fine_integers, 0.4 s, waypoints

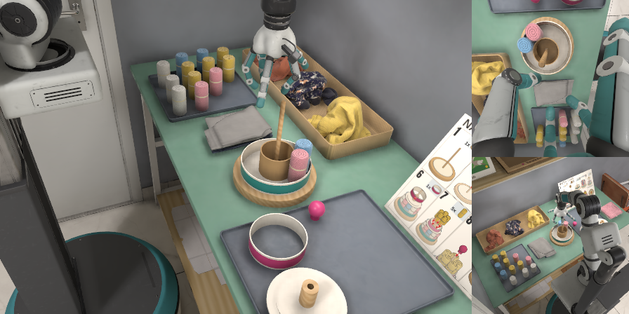R 555 -165 1059, 0 0 -100, -53 85 0, 59, tips 0 -38 147, 113 -36 129, 22 30 146, -22 30 146, -113 -36 129. Base. Camera 91 -933 1574, 34 69 -65, 91 -42 3
55536,-16546,105889,8618,-30188,28,5902,0,-3771,14680,11272,-3634,12939,2210,3025,14623,-2190,3025,14623,-11253,-3646,12892,0,0,0

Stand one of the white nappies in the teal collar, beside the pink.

50390,-2828,104485,5076,-30994,36,5875,0,-3769,14684,11274,-3628,12958,2213,3037,14618,-2204,3030,14618,-11219,-3670,12928,9,-10,0
